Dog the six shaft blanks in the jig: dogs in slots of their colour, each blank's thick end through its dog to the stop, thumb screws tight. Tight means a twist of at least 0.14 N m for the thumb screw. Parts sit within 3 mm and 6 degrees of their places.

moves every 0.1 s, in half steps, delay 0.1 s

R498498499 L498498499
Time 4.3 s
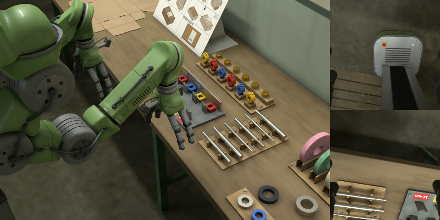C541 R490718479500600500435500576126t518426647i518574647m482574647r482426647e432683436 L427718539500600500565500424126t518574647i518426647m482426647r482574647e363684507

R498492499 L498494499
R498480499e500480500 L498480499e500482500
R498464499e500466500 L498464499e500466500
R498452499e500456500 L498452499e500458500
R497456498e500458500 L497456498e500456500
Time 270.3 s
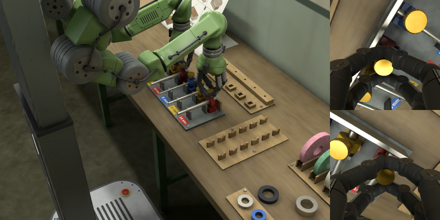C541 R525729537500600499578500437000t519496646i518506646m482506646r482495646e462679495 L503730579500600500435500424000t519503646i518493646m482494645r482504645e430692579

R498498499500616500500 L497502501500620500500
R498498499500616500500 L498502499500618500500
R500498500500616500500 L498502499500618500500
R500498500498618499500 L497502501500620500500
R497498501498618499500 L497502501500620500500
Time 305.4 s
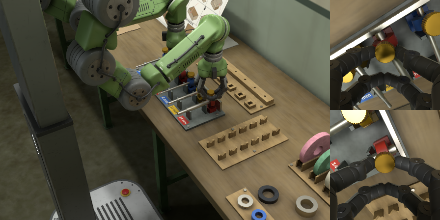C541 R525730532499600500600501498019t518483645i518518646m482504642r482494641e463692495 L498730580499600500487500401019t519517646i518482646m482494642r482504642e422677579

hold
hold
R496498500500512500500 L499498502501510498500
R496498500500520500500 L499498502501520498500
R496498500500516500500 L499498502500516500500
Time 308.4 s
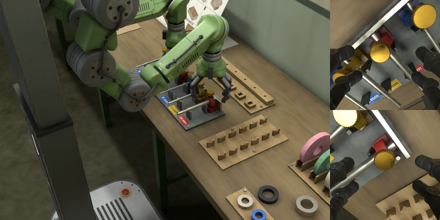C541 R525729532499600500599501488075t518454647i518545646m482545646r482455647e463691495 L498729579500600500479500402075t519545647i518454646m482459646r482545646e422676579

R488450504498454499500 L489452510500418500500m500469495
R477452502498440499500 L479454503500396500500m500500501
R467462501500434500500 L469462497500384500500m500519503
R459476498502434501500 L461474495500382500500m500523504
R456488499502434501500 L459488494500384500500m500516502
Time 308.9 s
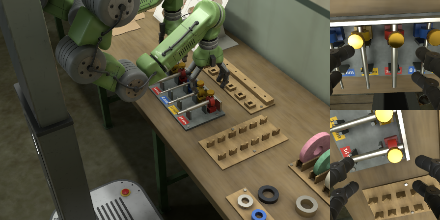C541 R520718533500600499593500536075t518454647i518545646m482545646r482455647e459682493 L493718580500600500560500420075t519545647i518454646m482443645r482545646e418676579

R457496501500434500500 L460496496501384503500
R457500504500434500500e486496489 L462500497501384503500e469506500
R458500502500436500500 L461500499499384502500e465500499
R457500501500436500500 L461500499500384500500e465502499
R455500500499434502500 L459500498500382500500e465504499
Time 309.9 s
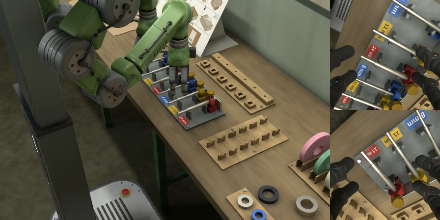C541 R497717534500600500499500600075t518454647i518545646m482545646r482455647e447676479 L473717579501600500536500593075t519546647i518454646m482454647r482545646e400681578

R460500501500436500500e493502474 L462502497499386502500e465502499
R464498501500448500500e495498478 L468500499500404500500e471498501
R472500499500460500500e496500483 L475500499502428501500e478504501
R486500500500478500500e498500492 L487500499499460502500
Re500500500 L496500500499486502500
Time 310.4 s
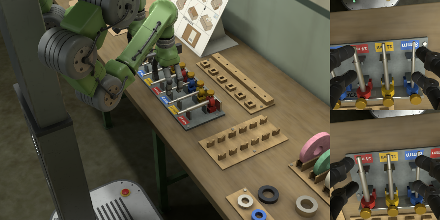C541 R488717534500600500453501588075t518454647i518545646m482545646r482455647e445676474 L465717578500600500454500589075t519546647i518454646m482454647r482545646e393682578

hold
hold
hold
hold
hold
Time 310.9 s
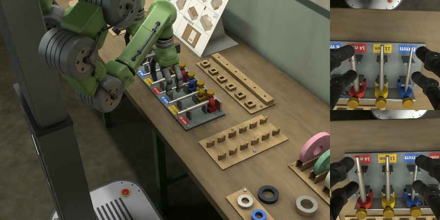C541 R489717534500600500453500588075t518454647i518545646m482545646r482455647e445676474 L465717578500600500452500588075t519546647i518454646m482454647r482545646e393682578

R500500500
hold
hold
hold
hold
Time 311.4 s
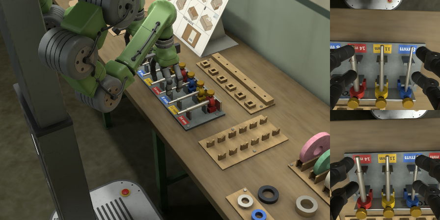C541 R489717534500600500453500588075t518454647i518545646m482545646r482455647e445676474 L464717578500600500452500588075t519546647i518454646m482454647r482545646e393682578

hold
hold
hold
hold
hold
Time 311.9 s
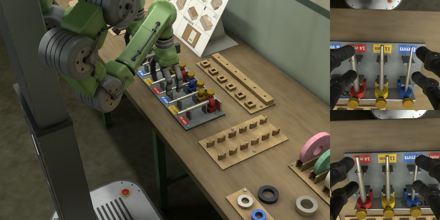C541 R489717534500600500453500588075t518454647i518545646m482545646r482455647e445676474 L465717578500600500452500588075t519546647i518454646m482454647r482545646e393682578

done
